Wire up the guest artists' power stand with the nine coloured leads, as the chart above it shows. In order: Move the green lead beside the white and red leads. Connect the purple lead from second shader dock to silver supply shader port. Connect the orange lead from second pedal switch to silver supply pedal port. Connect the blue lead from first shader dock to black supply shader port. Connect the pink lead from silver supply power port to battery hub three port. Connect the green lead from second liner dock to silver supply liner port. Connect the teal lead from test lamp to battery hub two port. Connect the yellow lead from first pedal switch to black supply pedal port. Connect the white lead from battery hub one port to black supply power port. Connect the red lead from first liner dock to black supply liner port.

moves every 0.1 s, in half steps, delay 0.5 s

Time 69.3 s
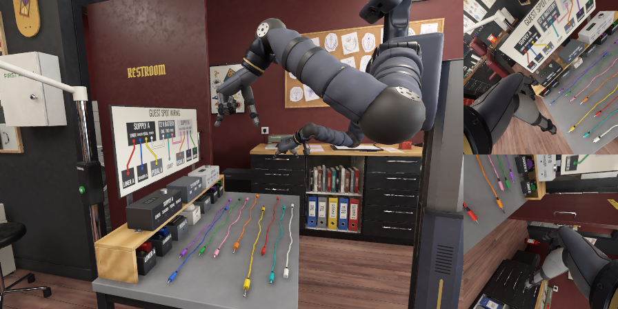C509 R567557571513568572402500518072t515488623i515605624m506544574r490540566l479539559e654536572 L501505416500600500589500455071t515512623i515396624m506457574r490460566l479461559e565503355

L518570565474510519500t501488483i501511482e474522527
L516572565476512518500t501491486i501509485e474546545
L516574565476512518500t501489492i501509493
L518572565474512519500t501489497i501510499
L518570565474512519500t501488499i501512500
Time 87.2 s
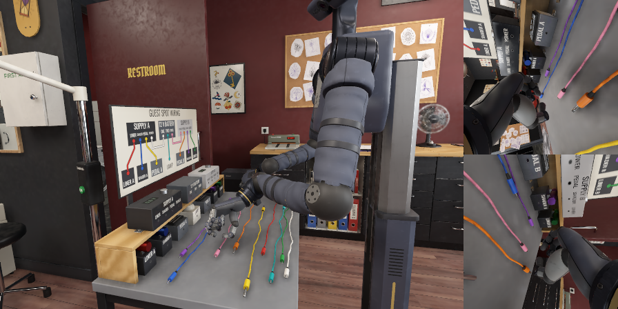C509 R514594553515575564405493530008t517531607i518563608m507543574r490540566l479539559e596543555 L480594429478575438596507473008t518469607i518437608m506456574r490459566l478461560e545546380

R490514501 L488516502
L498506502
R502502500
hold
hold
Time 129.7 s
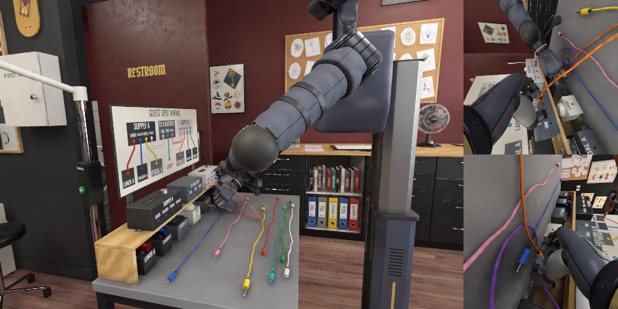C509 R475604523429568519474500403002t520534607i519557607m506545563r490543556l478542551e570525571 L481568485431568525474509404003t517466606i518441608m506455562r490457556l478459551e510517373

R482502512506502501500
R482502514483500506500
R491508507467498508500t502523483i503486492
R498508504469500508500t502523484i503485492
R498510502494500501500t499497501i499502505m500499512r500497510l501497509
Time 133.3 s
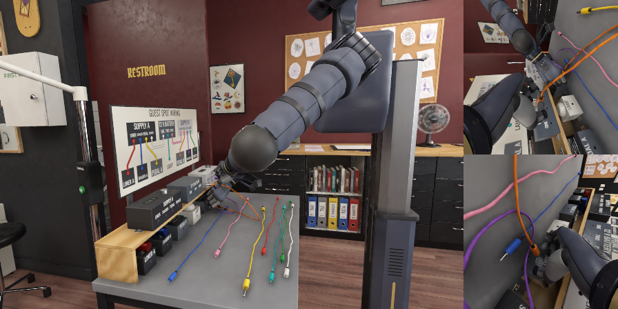C509 R472603523433567531474518405008t518530607i518564608m506543574r490541566l479540559e561519571 L480569485431568525474509404003t517466606i518441608m506455562r490457556l478459551e510517373

R508506501492500503500
hold
hold
hold
hold
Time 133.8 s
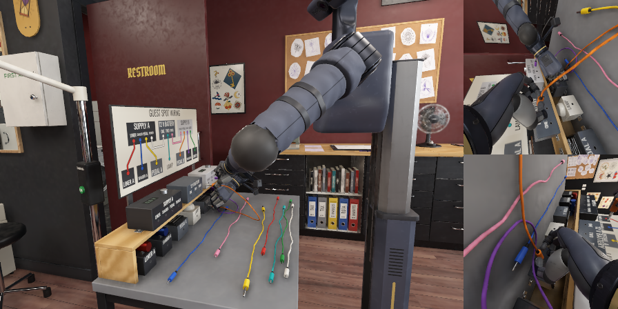C509 R475605523430568521473503404009t518530607i518564608m506543574r490541566l479540559e570525570 L481569485431568525474509404003t517466606i518441608m506455562r490457556l478459551e510517373

R504500500
R506498501
R506498501
hold
hold
Rt500504500i500495500
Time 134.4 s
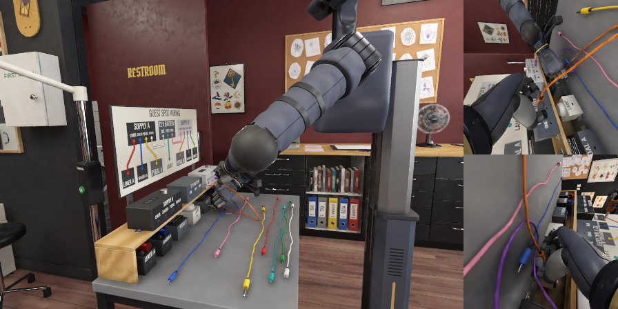C509 R476605523429568520473500404009t518530607i518564608m506543574r490541566l479540559e571526570 L481569485431568525474509404003t517466606i518441608m506455562r490457556l478459551e510517373

Rt500505500
Ri501494500
hold
Rt501506496i502491495m500501499r500500499
Rt502516490i503483489m500500497r500500497l500500497
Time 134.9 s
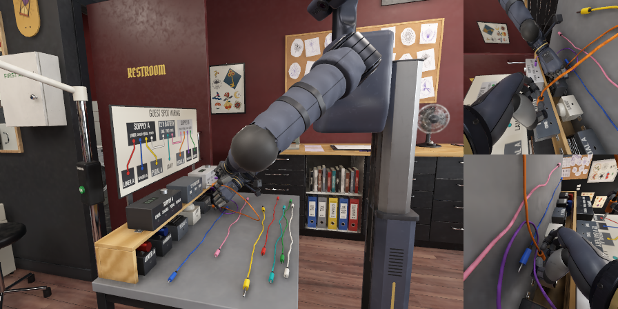C509 R477605523429568520474500404007t518531607i518563608m506543574r490541566l479540559e572526571 L481569485431568525474509404003t517466606i518441608m506455562r490457556l478459551e510517373

Rt503521487i505479485
Rt502519489i503480487m500500497r500500497
Rt502517490i503481488m501500497r500500497l501501498
Rt502516490i504483489m501500497l501501498
Rt502515491i503484490m500500497r500500497l500500498
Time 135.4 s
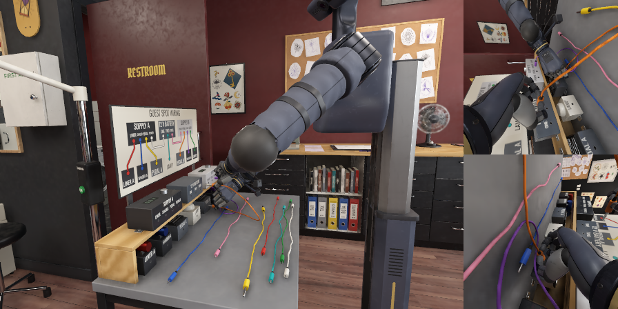C509 R477605523429568519474500404002t518534606i519559609m506544573r490541564l479540558e572526571 L481569485431568525474509404003t517466606i518441608m506455562r490457556l478459551e510517373

Rt502513492i503485491m500500497l500500498
Rt501512493i503486492m500500497r500501497l500500498
Ri503487492m500500497l500501498
Rt501511494i502488493m500501498
Rm500501498r499501499l500501499
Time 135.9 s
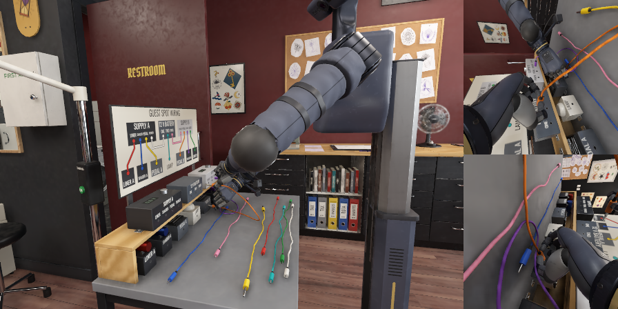C509 R477605523429568519474500404002t518534607i518559609m506543567r490540560l479540554e572526571 L481569485431568525474509404003t517466606i518441608m506455562r490457556l478459551e510517373

Rt502510495m500501499r499501499l500501499
Rt502510495m500501499
R500500502498500498500i503489493r500501499
R500498502499502494500i502489494
R498496500497502492500
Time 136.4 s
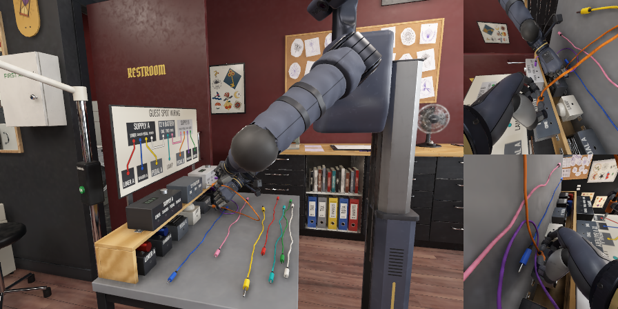C509 R477605523429568519474500404002t517534606i518559609m507544563r490542557l478542552e572526571 L481569485431568525474509404003t517466606i518441608m506455562r490457556l478459551e510517373

R496494498495502489500
R496494500496504487500
R498494500498504488500
R500496500499502490500
R500496502499502494500
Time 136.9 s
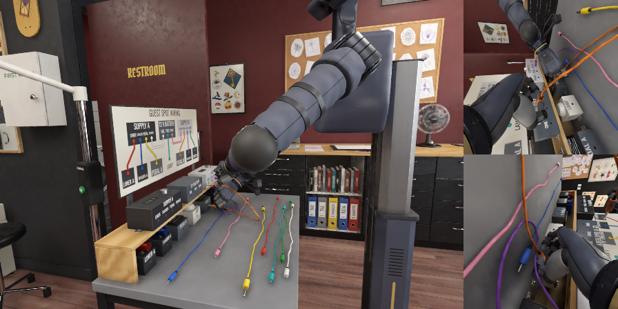C509 R477605523432571519473500404003t517534606i518559609m507545563r490543556l478542551e569524572 L481569485431568525474509404003t517466606i518441608m506455562r490457556l478459551e510517373

hold
hold
hold
R500500500504500499500
R500500500510500497500
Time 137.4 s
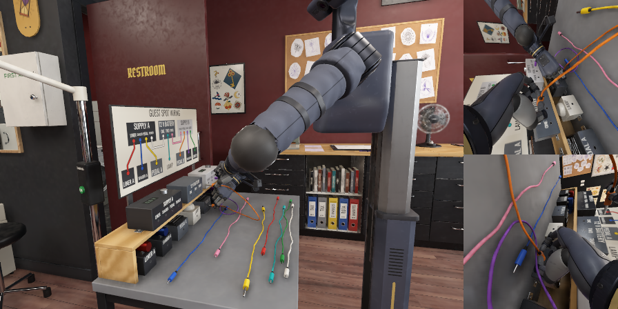C509 R476604522439577519471500404003t517534606i518559609m507545563r490543556l478542551e563517573 L480569485431568525474509404003t517466606i518441608m506455562r490457556l478459551e510517373

R498500498519500494500t501509496
R500500498523500495500
R500500500519500496500e472480495
R500500500511500495500
hold
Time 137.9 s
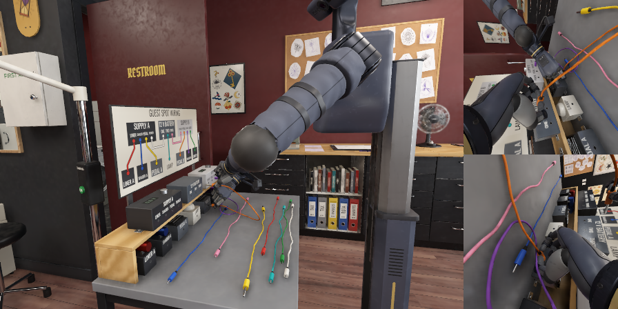C509 R477604523441577523471506405003t517534606i518559609m507545563r490543556l478542551e561516573 L481569485431568525474509404003t517466606i518441608m506455562r490457556l478459551e510517373

R500500502502502498500
hold
hold
Rt502511494i503488492m500500501
Rt503519489i504481487r500500501l500499501
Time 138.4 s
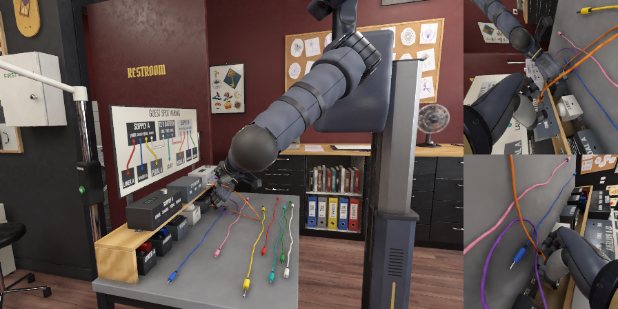C509 R476604523443576531471518406003t517534606i518558609m507545563r490543556l478542551e555512572 L480569485431568525474509404003t517466606i518441608m506455562r490457556l478459551e510517373

Rt504524484i505476481
R494498503t503522486i503477483
R483498506t503518489i503480486m500500499r500501498l500501499
R479498509t503514493i502484490m500500498l500501498
R476496511498500502500t503515492i503483489
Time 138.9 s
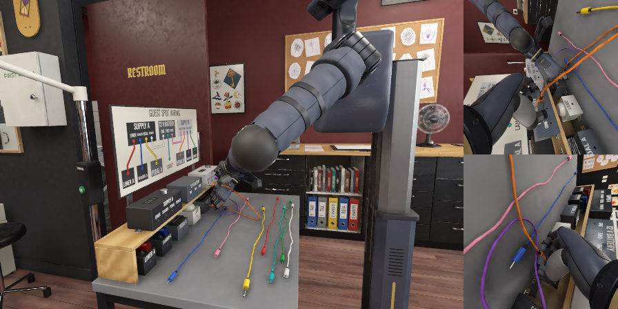C509 R476604523444576532471518406002t517535606i520558609m507545563r490543556l478542551e555512572 L481569485431568525474509404003t517466606i518441608m506455562r490457556l478459551e510517373

R485500508487500504500t503517490i503481487l501500500
R489498509477500507500t503520488i503479485m500500501
R491498509471502508500t503522486i505477483r500500501
R491498509475502509500t503524484i506476481
R491500507496500503500
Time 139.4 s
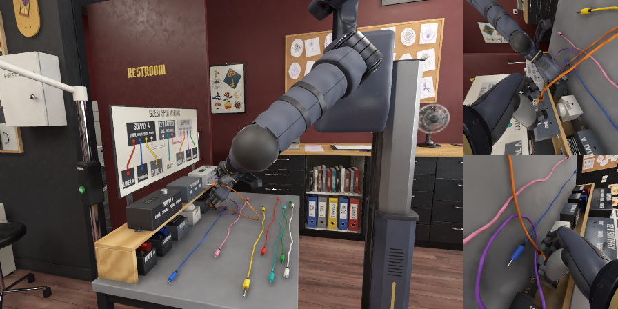C509 R474604523444576531471517406002t517535606i520559609m507545562r490543555l478542550e553511571 L481569485431568525474509404003t517466606i518441608m506455562r490457556l478459551e510517373

R491500507519500496500
R489500505531502492500i506475481
R489500507531502492500
R491500509508502499500
R491498511483502506500
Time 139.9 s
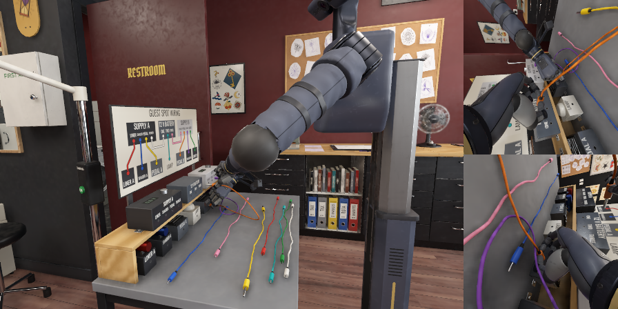C509 R474604523440578518471499404003t518535606i518559609m507545563r490543556l478542551e559516572 L481569485431568525474509404003t517466606i518441608m506455562r490457556l478459551e510517373

R490500513469502508500
R490500513471500508500
R491500511494500503500
R489500507519502496500
R487500506533502492500
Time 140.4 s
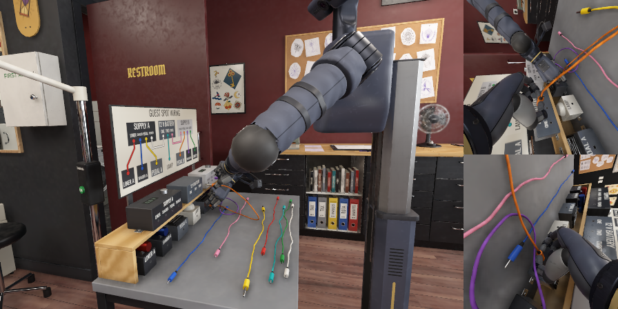C509 R473604523442577526471510405003t519534607i518558609m507545563r490543556l478542551e555513572 L481569485431568525474509404003t517466606i518441608m506455562r490457556l478459551e510517373

R489500509531502492500
R489500511508502499500
R486500512483502506500
R486500514469502508500
R486498514469502508500
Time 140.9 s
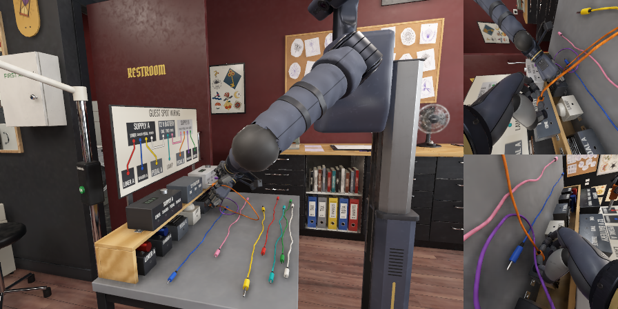C509 R473604523442577526472511405003t520534607i518558608m507545563r490543556l478542551e555512572 L481569485431568525474509404003t517466606i518441608m506455562r490457556l478459551e510517373

R488500513481502506500
R491500511494502503500
hold
hold
R493502509501502504500
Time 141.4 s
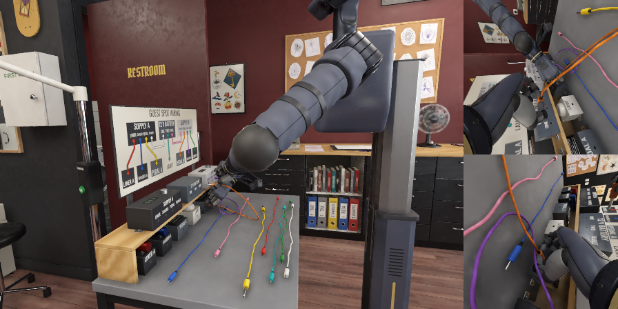C509 R472604523440578517471498404003t520534607i518558608m507545563r490543556l478542551e558515572 L481569485431568525474509404003t517466606i518441608m506455562r490457556l478459551e510517373

R493502509503502504500
R491500511510502503500
R489500511518502502500
R487500510522502499500
R485500510523502495500
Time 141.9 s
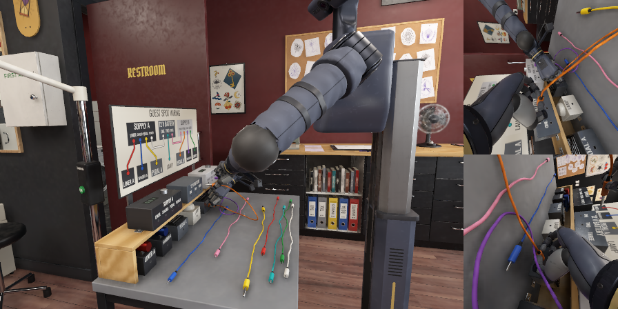C509 R472604523438577515471495404003t520534607i518558608m507545563r490543556l478542551e560517572 L481569485431568525474509404003t517466606i518441608m506455562r490457556l478459551e510517373

R484500512519502494500
R486500512514502498500
hold
R490500513504502500500
hold
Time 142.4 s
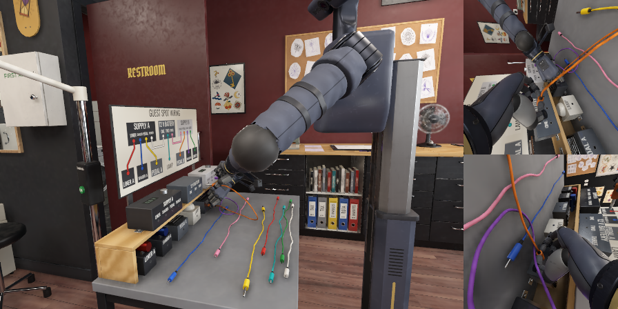C509 R471604524438574525472509405003t520534607i518558608m507545563r490543556l478542551e557515571 L481569485431568525474509404003t517466606i518441608m506455562r490457556l478459551e510517373

hold
R493500509t500514492i503486492
R495500505t500501500i500499500
R498500502t500498500i500501500
R500500500t500497500i500503500
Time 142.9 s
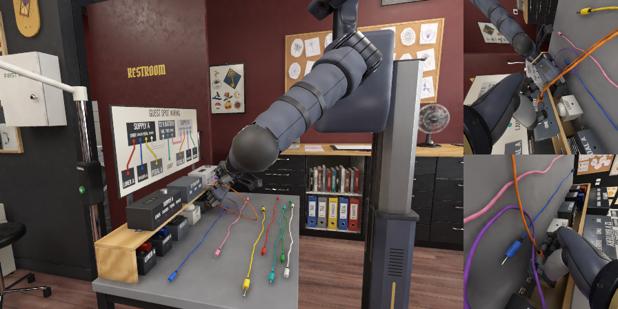C509 R471604524439574530472515405003t520534607i518558608m507545563r490543556l478542551e554514570 L481569485431568525474509404003t517466606i518441608m506455562r490457556l478459551e510517373

R502498496t500496500i500504500
R505494495t500496500
R513484494t499499500i499503500m500499503r500498502l500499502
R521472493t498500500m500498507r500497504l500499503
R538460489m500498507r500498507l501498506
R552454488m500500506l500499504
